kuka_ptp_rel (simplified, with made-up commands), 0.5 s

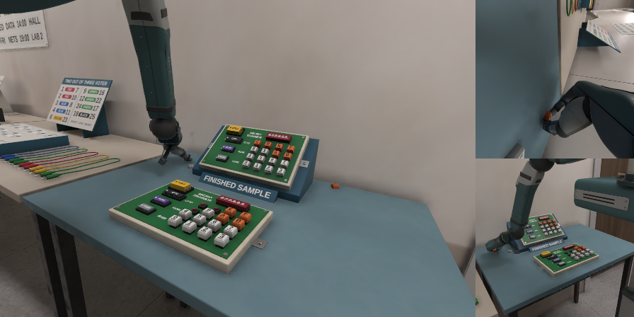R joints -33 91 70 -40 -63, 639 352 15, 76 -15 -64, 19 98 0, 6, tips 15 31 125, 15 61 126, 6 44 74. Torso joints 842. Base. Camera 22 -249 272, 82 50 -29, 53 -85 5

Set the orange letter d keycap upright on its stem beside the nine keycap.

PTP_REL {A1 0.23, A2 -1.41, A3 -0.41, A4 5.59, A5 4.59}
GRIP(2.8)
SET_thumb({thumb_x 0.0, thumb_y -0.9, thumb_z -0.8})
SET_index({index_x -0.1, index_y 0.5, index_z -0.6})
SET_middle({middle_x 0.1, middle_y 0.0, middle_z -1.1})
